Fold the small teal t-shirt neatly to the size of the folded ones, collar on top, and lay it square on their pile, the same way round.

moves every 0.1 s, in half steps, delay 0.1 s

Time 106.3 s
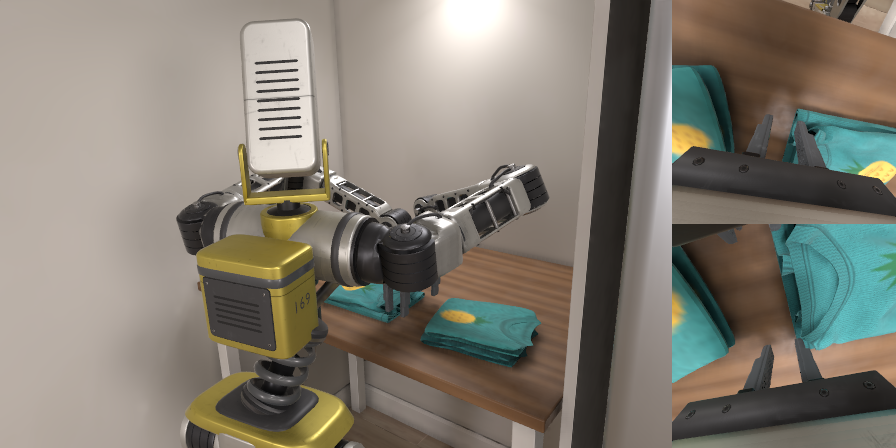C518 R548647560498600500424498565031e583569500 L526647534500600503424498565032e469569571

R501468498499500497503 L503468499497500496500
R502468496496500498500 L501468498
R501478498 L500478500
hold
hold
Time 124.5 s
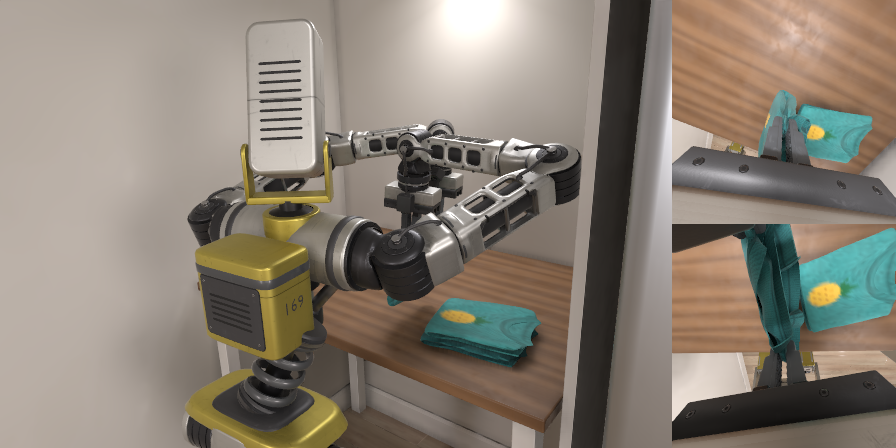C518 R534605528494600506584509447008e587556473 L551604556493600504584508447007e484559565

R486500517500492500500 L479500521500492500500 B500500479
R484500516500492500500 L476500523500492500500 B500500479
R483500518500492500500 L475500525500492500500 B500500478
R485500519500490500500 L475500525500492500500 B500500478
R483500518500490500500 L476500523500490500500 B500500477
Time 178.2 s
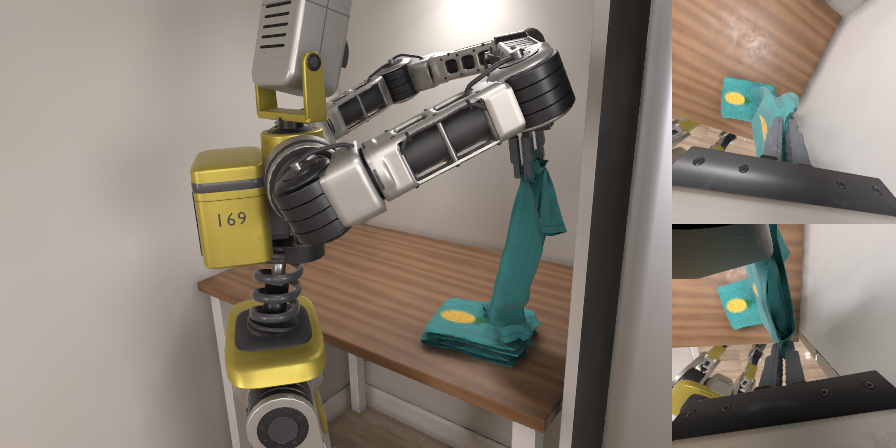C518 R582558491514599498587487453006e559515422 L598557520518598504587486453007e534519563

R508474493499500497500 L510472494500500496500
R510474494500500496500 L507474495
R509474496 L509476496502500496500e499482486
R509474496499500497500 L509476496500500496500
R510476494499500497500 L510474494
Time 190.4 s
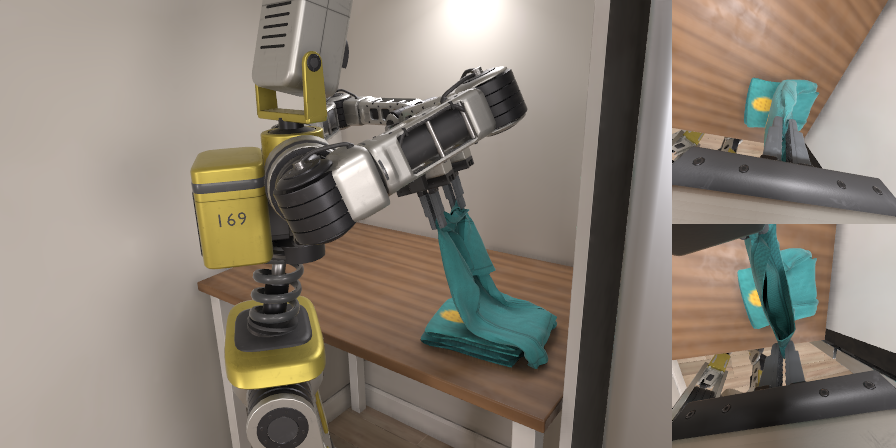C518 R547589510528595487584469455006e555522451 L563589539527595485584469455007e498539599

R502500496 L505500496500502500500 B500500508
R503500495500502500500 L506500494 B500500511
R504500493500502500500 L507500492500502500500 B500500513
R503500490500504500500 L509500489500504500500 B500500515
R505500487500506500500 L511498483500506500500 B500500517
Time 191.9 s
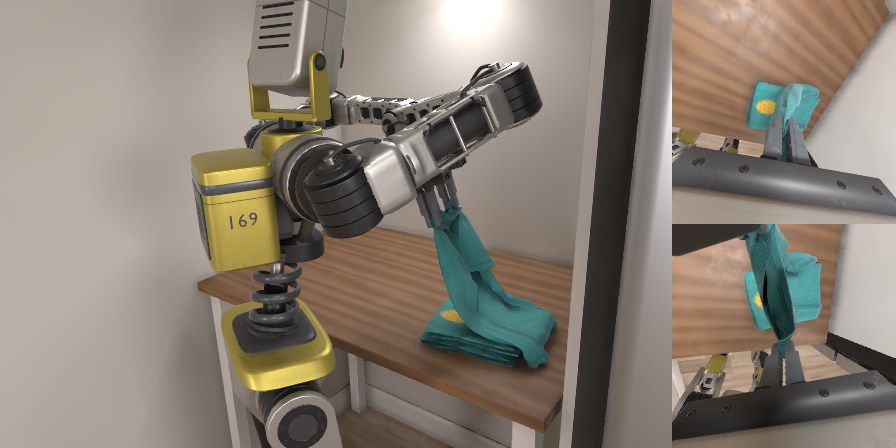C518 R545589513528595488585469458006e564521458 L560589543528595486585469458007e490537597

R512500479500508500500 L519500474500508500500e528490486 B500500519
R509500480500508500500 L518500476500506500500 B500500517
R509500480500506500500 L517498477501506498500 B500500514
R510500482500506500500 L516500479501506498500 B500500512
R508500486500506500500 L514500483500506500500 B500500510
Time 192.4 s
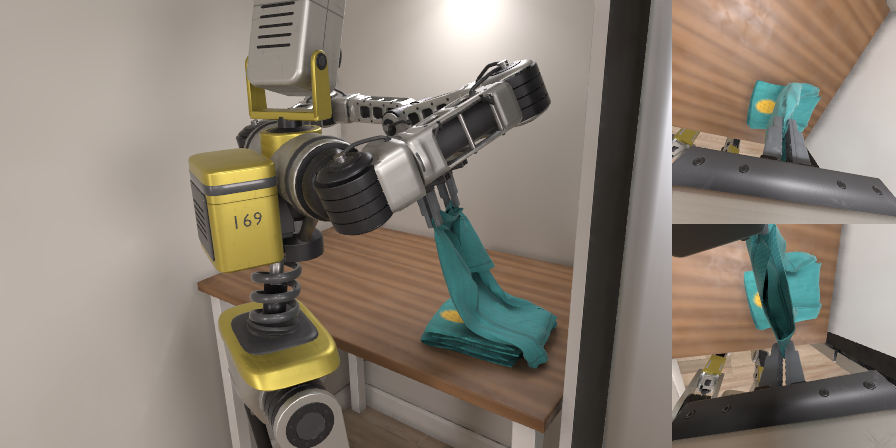C518 R546589513528595488585469457006e567521459 L560589542528595486585469457007e489536595

R507500488497506501500e500492491 L512500486500506500500 B500500507
R504500489 L509500489500504500500 B500500504
R504500493500502500500 L506500489500502500500
R503500495 L505500491500502500500
R503500495500502500500 L506500494
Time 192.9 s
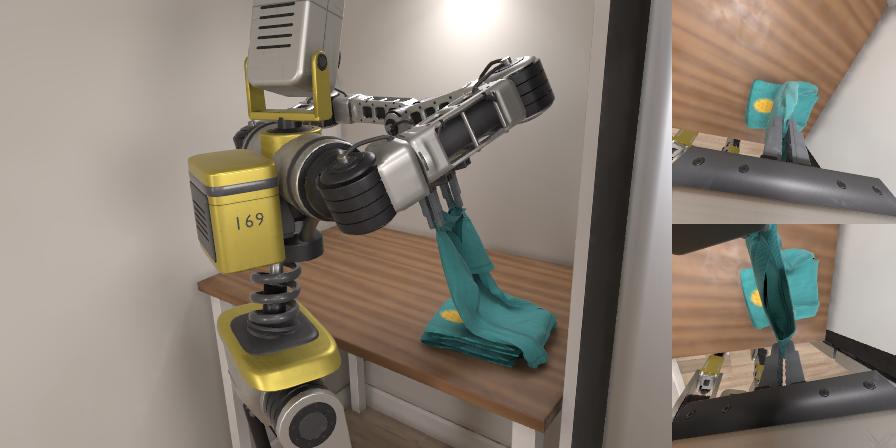C518 R546589511528595487584469456006e567520459 L562589540527595486584469456007e491536594

hold
R501500498500502500500
L500500500
hold
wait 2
R487512507501500503500 L487512507501500503500
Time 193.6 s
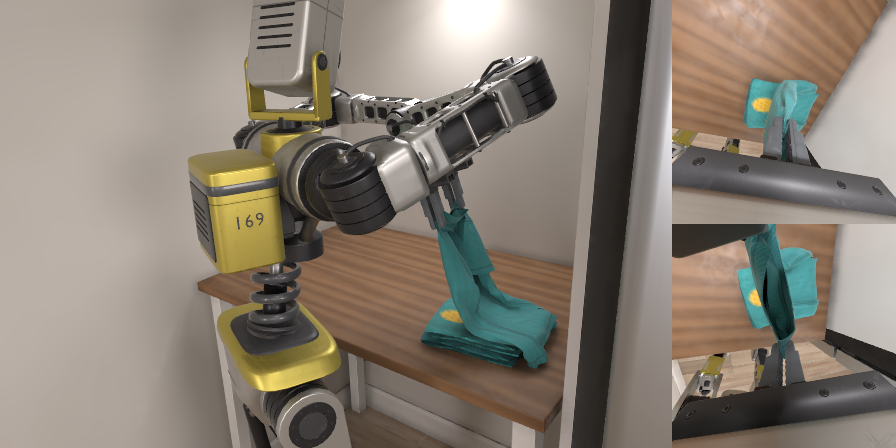C518 R547589511528595486584469455006e568520458 L562589540527595486584469455007e492536594

R473524515503500506500 L473524515503500506500
R467530518503500506500 L467530518503500506500
R468530517504500505500 L470530518503500506500
R469530515506500506500 L471530516503502506500
R469528515505500507500 L471530516503502506500
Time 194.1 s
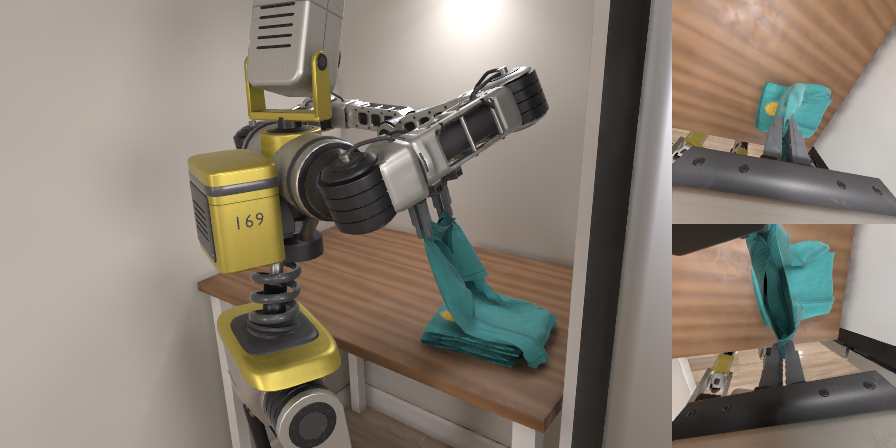C518 R538598515522597490585476454006e567524464 L554597544521597489585476454007e487539596

R471528516503500506500 L471530516503500506500
R472530517503500506500 L471528516503500506500
R471530516505500507500 L471530516505500507500
R472530514505500507500 L472530514505500507500
R473530515503500506500 L472530514503500506500
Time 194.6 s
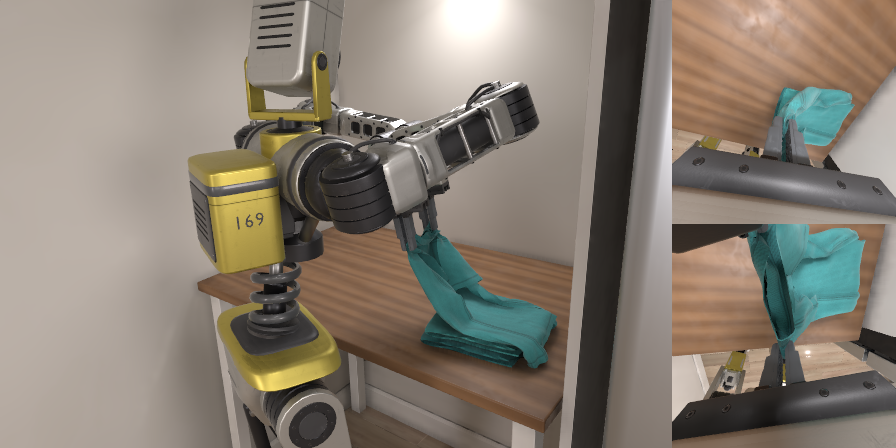C518 R531605519517598493586482453006e565530469 L547605548516598492586482453007e483542598

R472530517503500506500 L472530517503500506500
R471530516503500506490 L472530517503500506500
R472530514503500506500 L472530514503500506500
R473530515503500506500 L472530514503500506500e486504504
R473530515504500505500 L473530515503500506500e489504503
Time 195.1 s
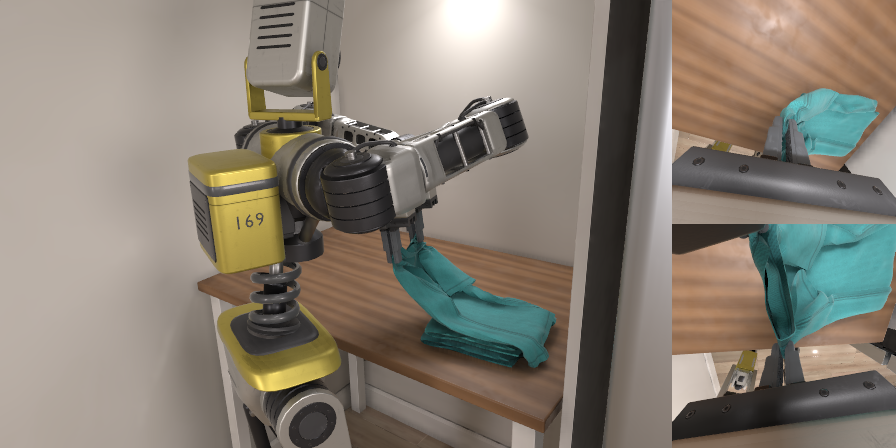C518 R523613523511599495587488453005e563537474 L539613552510599495587488453007e478544600

R473530515506500506500 L476530514503500506500e488508505
R476530514505500507500 L476530514503500506500e488506505
R477532513503500506500 L477532513503500506500
R480530512503500506500 L480530512
R481530510 L481530510503500504500
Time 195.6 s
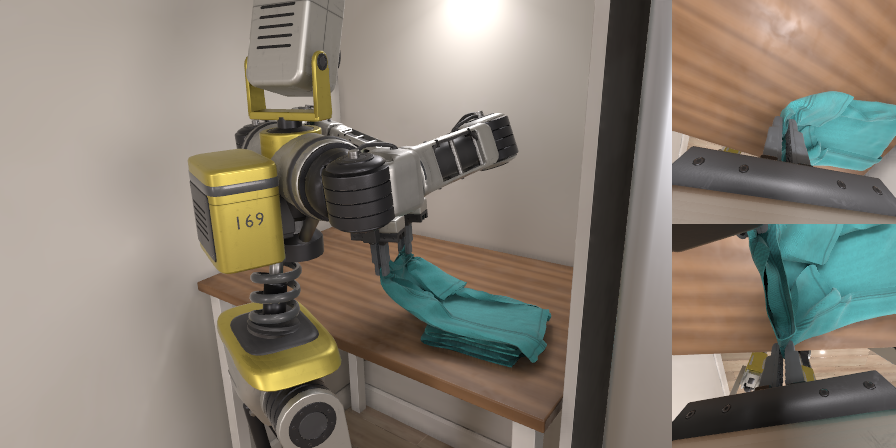C518 R517622527506600499588494452005e560543478 L533621556505600497588494452007e475547600

R484530509503500504500 L481530510503500504500
R484530509 L484530509503500504500
R484530509503500504500 L484532509
R484532509 L485532510501500503500
R484530507501500503500 L486530508501500503500
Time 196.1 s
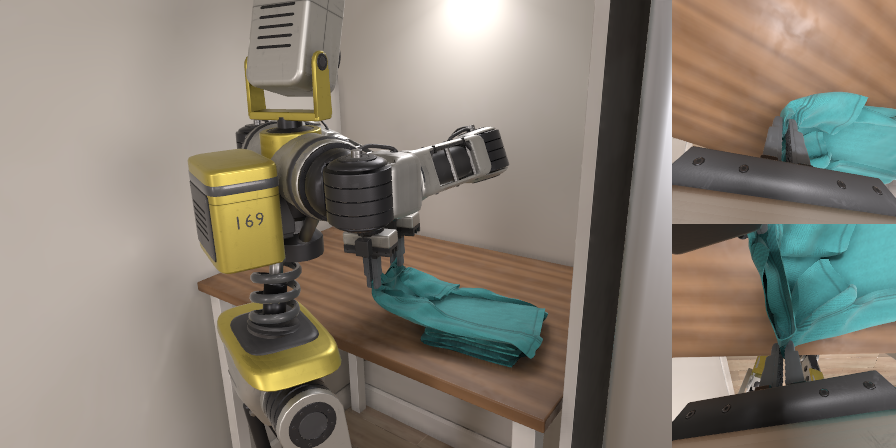C518 R512631529503600500588497452005e558549481 L528631558502600499588497452007e473550601

R486530508501500503500 L486530508
R489530508503500504500e494532503 L487530507501500503500
R487530507e496542498 L488530505503500504500
R490528506503500504500e496536498 L491528504
R494518503 L494518503
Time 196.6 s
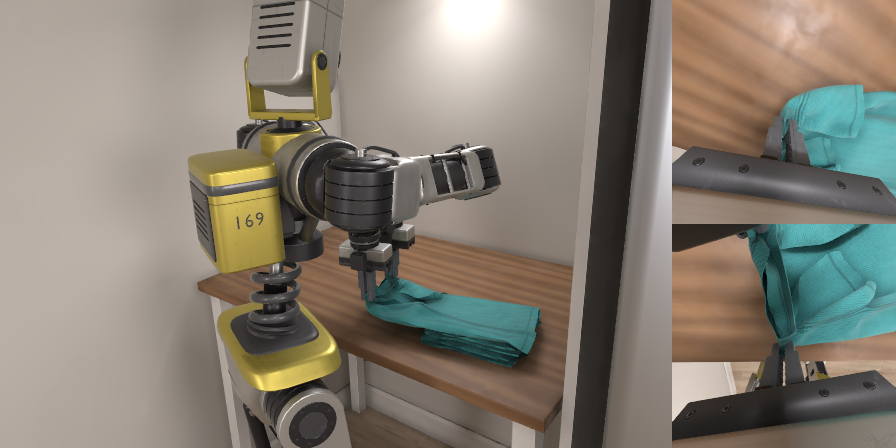C518 R509639531501600501588500452005e556557482 L525639560500600500588500452007e473554601

hold
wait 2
L500500500
hold
R500502500 L500504500
R497514501e497526496 L497514501501500503500
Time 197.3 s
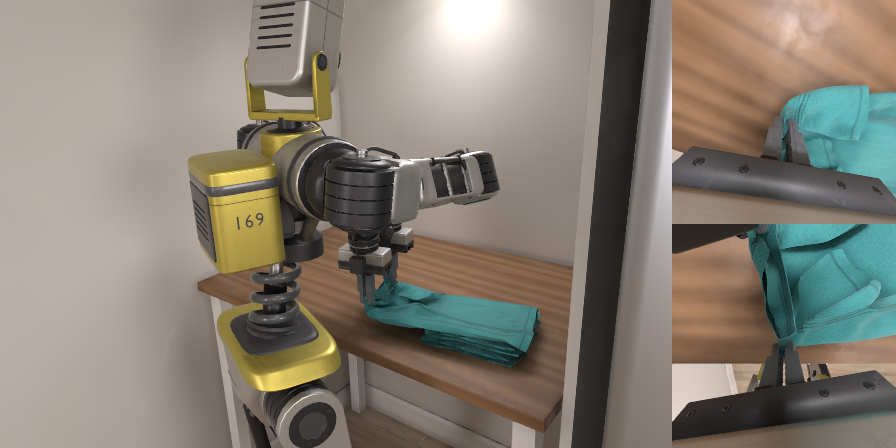C518 R509640531501600502588500452005e555558482 L525639560500600500588500452007e473554601

R495526502501500503500e499542490 L496524503503500504500
R495528504503500504500e498536492 L495528504503500504500
R498526504503500504500 L495526502
R496524503503500504500 L495524502501500503500
R496522503503500504500 L496524503503500504500
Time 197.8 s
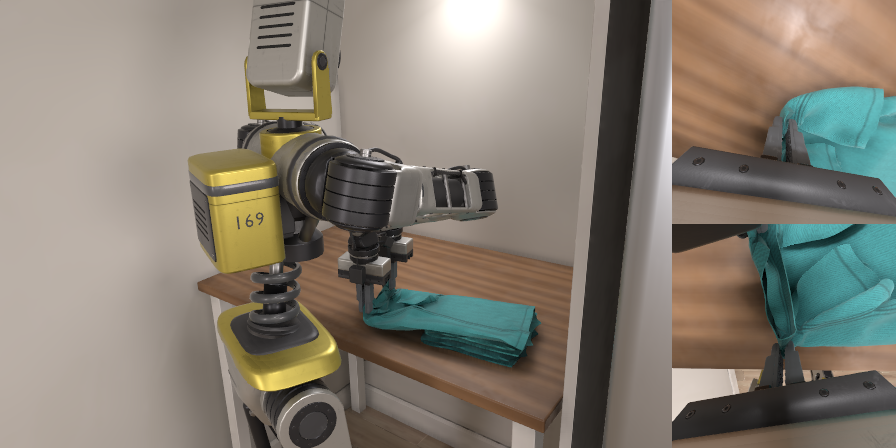C518 R508647532498600503588503452005e555566480 L523646561497600501588503452007e475557600

R497522501503500504500 L499522502
R497522501503500504500 L499520502503500504500
R499520502503500504500e499520493 L497520501
R500520500e499526490 L498520499
R500516500501500503500e499526490 L500516500502500501500
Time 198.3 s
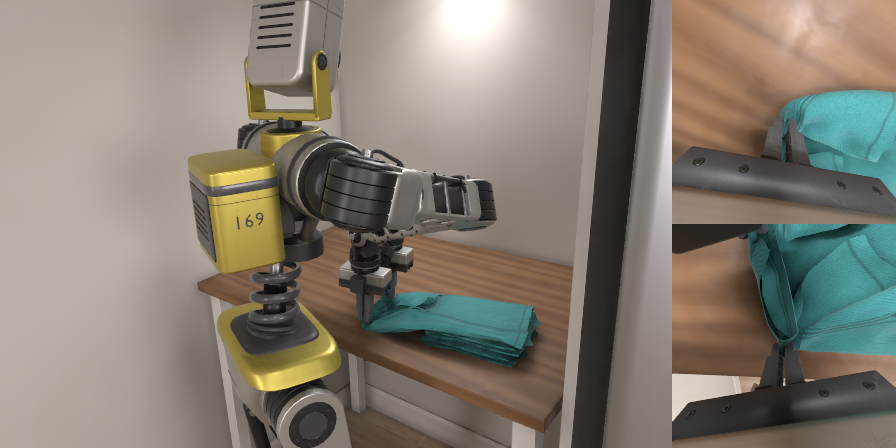C518 R507652532495600504588506453005e554571479 L523652561495600503588506452007e478560599

R497512501501500503510e498522492 L499510502501500503508
R495508502e498514495 L495506504501500503500
R491504504501500503521 L491504504501500503514
R489500508 L487502507503500504500
R489500508503500504514 L487500507503500504515
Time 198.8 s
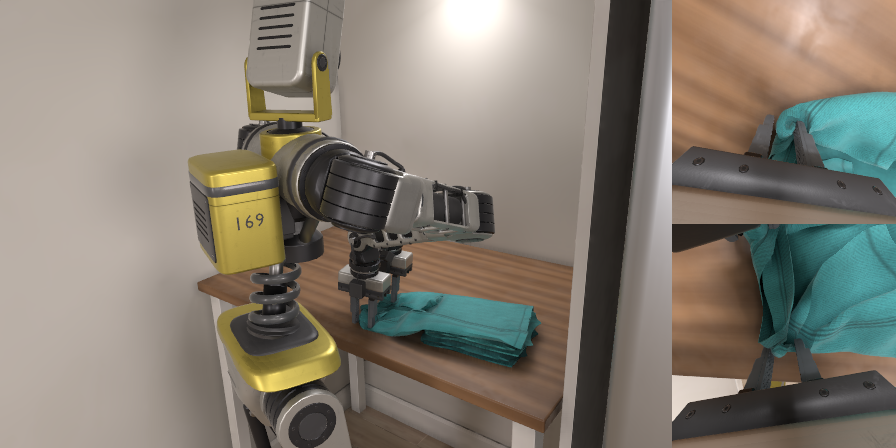C518 R506653533493600505588508453030e553574478 L521653562492600504587509452029e478560599

R490500506 L490500506
R491498504 L493498505
R495492502502500501500 L495494504502498501500
R498482499 L496486503502494501500
R501472498 L500474500500494500500e495482504
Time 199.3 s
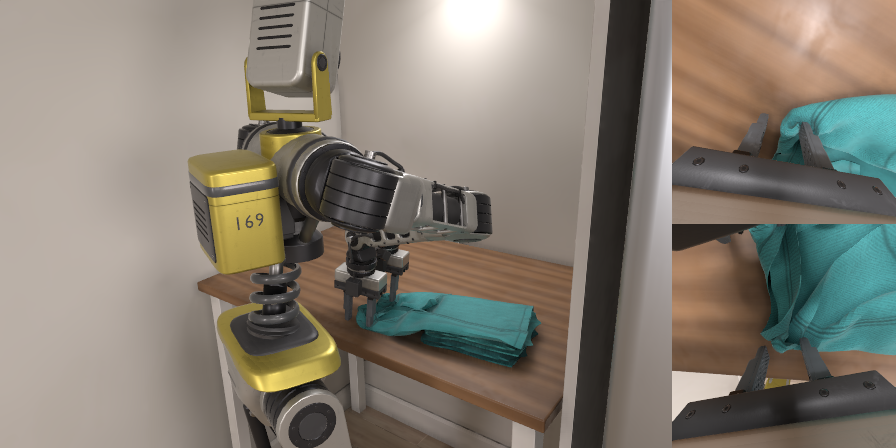C518 R504651534492599507587511453044e553574478 L520651563491599505588510454044e476559599

R500464500 L502466501498494499500
R498458499 L502460501499494497500
R499458497 L502458501501494498500
R500462500 L502460501500494500500
R501466498 L504464502500490500500
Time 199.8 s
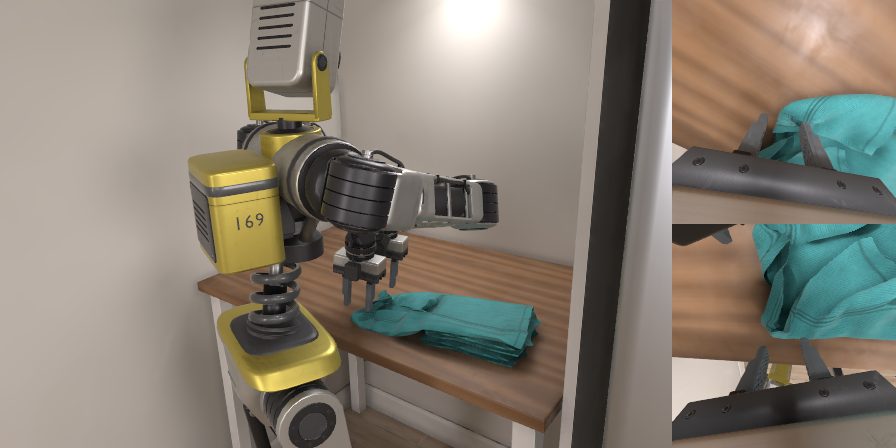C518 R504641533492599507587511453044e556568479 L520641563492600504591509459044e473554601

R499472497498500499500 L504468502501480498500
R500478496 L506472501499472497500
R501478494497500496500 L507474499499468497500
R503478490 L512474500499466497500
R502480488499500497500 L515474497501466498500
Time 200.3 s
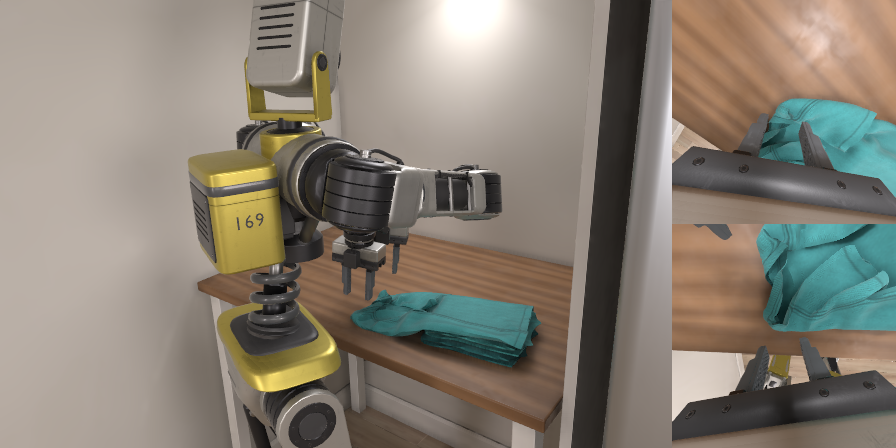C518 R504634532494600506588508452044e557564479 L522633563494600502598507483044e471552601

R506482485499500497500 L517474498501468498500
R506480485497500496500 L521474495499468497500
R504480484 L521476495499466497500e513484498
R506482481 L523476495501466498500e514484499
R508484477498500499500 L528476495502468496500
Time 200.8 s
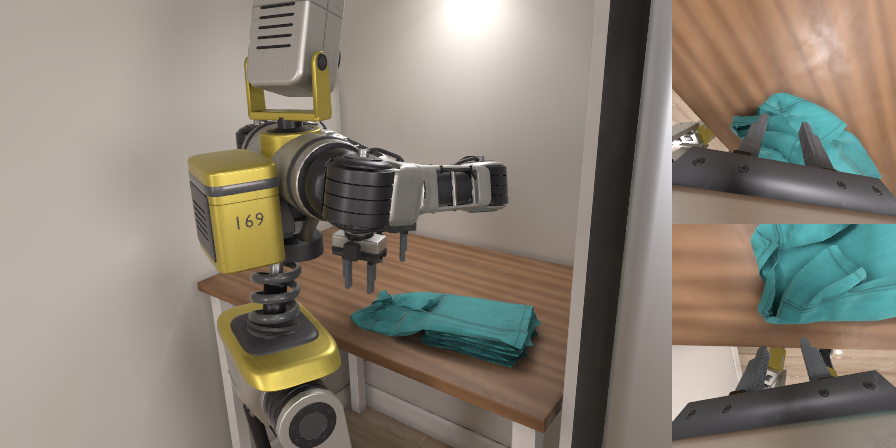C518 R505629527496600505588506452044e560560477 L527626562495600501599504515044e473549601

R508484477497500496500 L529478493499468497500
R508486477497500496500 L532478492499466497500
R507488474 L532478492499466497500
R509488471499500497500 L534478492502468496500
R511488472497500496500 L536480492501468498500
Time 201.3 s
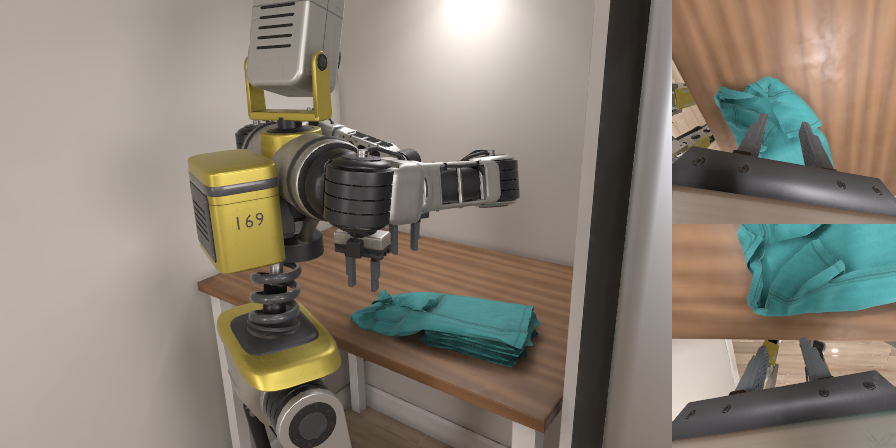C518 R508625520499600503588503452044e563557474 L536620560498600500590502545044e479548600

R509490471 L539480492499468497500
R510494469497500496500 L540482490499466497500
R509496471 L534484492499470497500
R507498483 L521490495501484498500
hold
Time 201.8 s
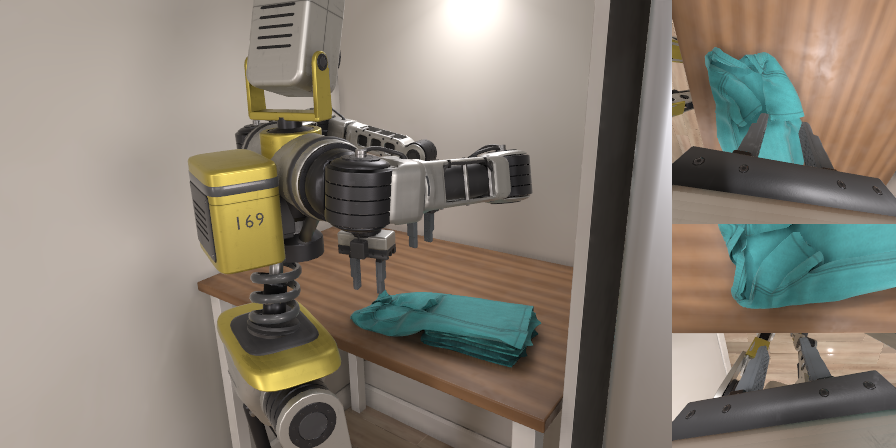C518 R510623513501600502588500452044e566555470 L545616558500600500575500566044e485547597

hold
hold
hold
R512488502498510499500 L499496511500496500500
R528478504499520497500 L497490521500490500500
R537474504497524496500 L497488526500488500500
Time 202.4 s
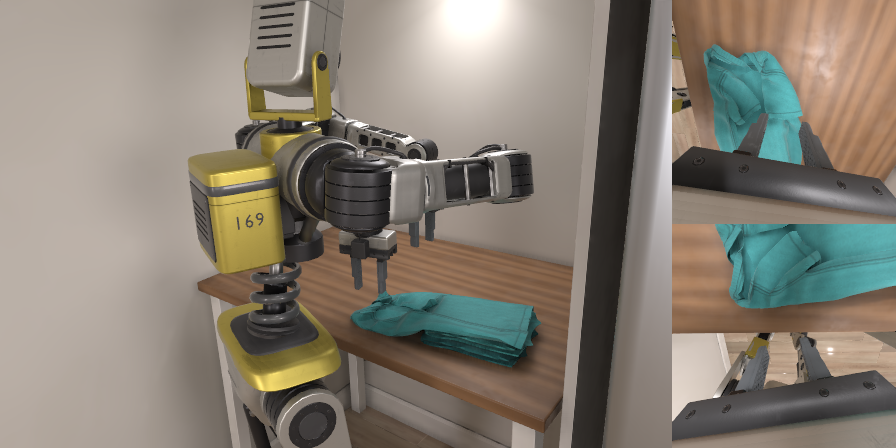C518 R513621514502600501584499446044e567553469 L544615561500600500573500569044e484546598

R538476502497524496500 L496488523500488500500
R538476505497522496500 L497488521500488500500
R542478507497522496500 L498488520500488500500
R542478507499524497500 L498490520500488500500
R544478508499524497500 L498490517500490500500e489488503
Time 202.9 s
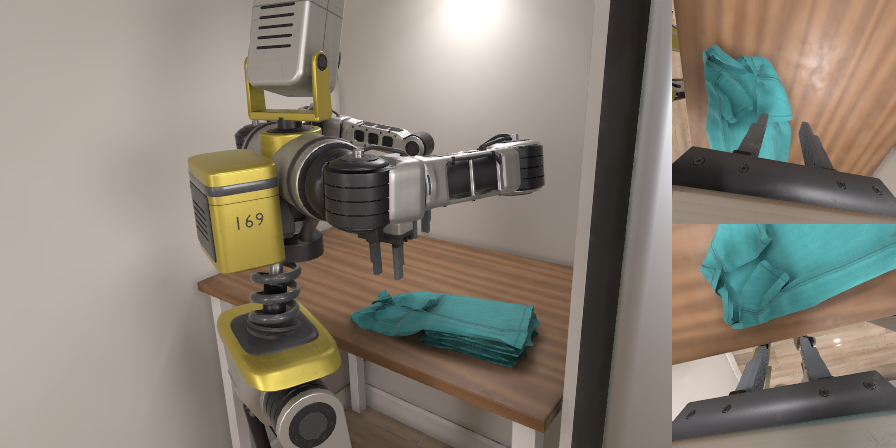C518 R523615515505600498572496431044e570549464 L544612566500600500565500576044e480545599

R545478509497522496500 L498488512500490500500
R545480509497522496497 L499488511500488500503
R547482510498526495500 L500490509500488500500
R552482510501530494500 L500490504500490500500
R555482512501530494500 L499488502500492500500
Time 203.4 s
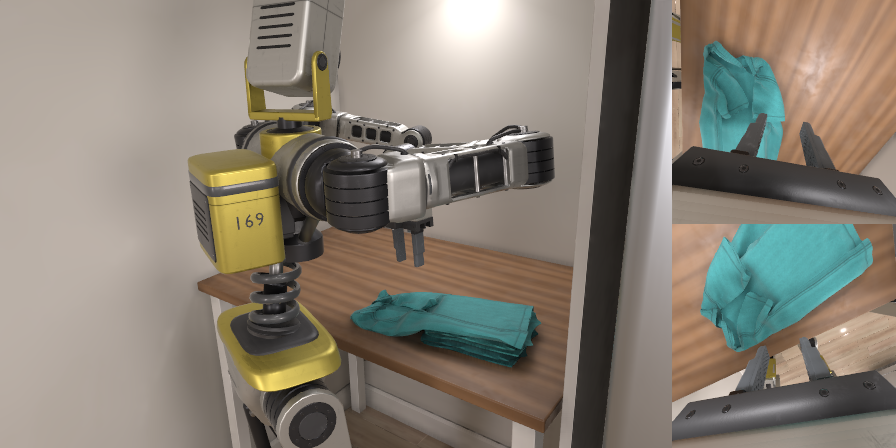C518 R535610518508600496554492416044e572545461 L543609569500600500557500582047e479543600

R557482513501530494500 L500488500
R558482516501530494500 L500490500500498500500
R559484517503530495500 L500490500500496500500
R562484516503530495500 L500490500
R562486516501530494500 L501490498500498500500
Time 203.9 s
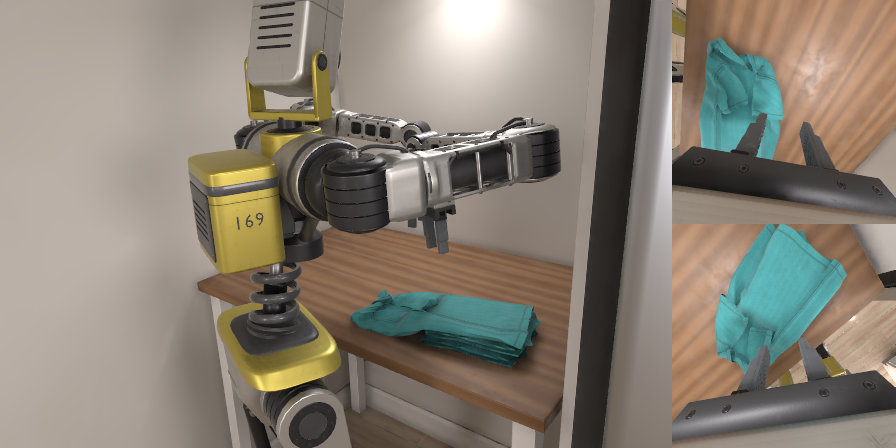C518 R551605522511599495527492404041e573543459 L543606569500600500553500585047e478542600

R562486516500530496500 L500490500500498500500
R559488517500530496500 L500490500500498500500
R561488518503528495500 L500490500500496500500
R565488520504526493500 L500490500
R566486521503526495500 L501492498
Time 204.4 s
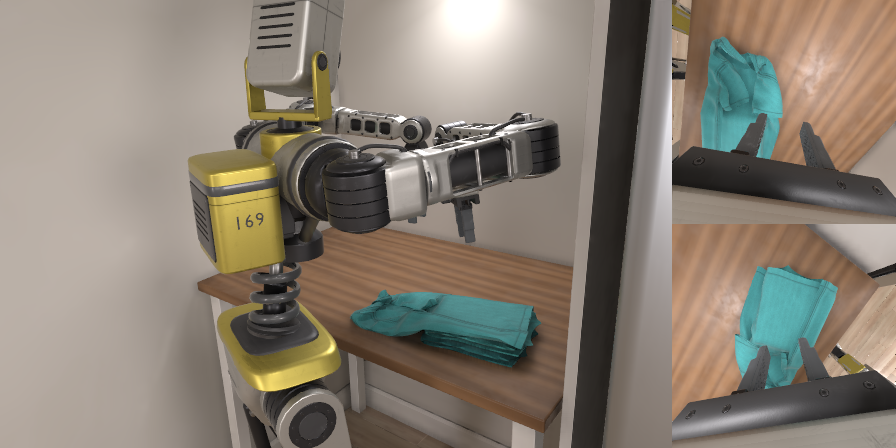C518 R568601527513599492500492400041e572541460 L543603569500600500551500586047e478541600

R565488522503528495500 L503492499500498500500
R565490522503528495500 L504492497
R562490520503526495500 L506492494
R555492517503526495500 L507492492
R547494514503526495500 L508492490500498500500
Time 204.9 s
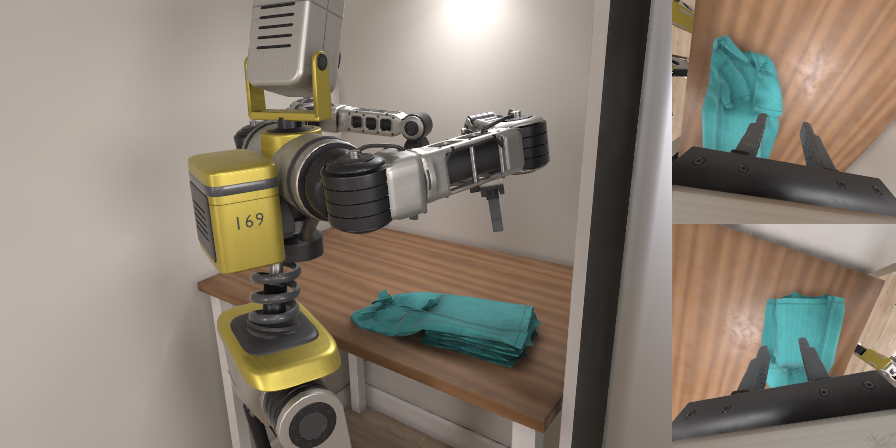C518 R586598533516598491471495404041e569541466 L545601568500600500550500586047e479541599

R542496512503520495500 L510492490
R536498509502512496500 L511492488
R532498508504508497500 L511492488500498500500
R528498506502508496500 L514492487
R526498507501510498500 L515494485
